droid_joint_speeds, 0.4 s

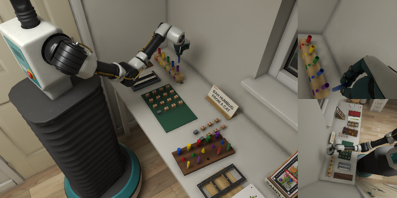R joints 39 -1 75 13 -77 -20, 635 -186 983, 3 1 -100, 93 36 3, 2, tips 15 38 124, 23 54 126, 6 56 125, -9 40 60, -20 38 54. Torso joints 439. Base. Camera -269 -886 1850, 45 50 -74, 69 -72 -7

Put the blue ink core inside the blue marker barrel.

[0.29, -0.19, -0.56, 0.06, 0.16, -0.39, 1.00, 0.000, 0.000, 0.000, 0.000, 0.000, 0.000, 0.000, 0.000, 0.000, 0.000, 0.000, 0.000, 0.000, 0.000, 0.000, 0.000, 0.000, 0.000, 0.000]
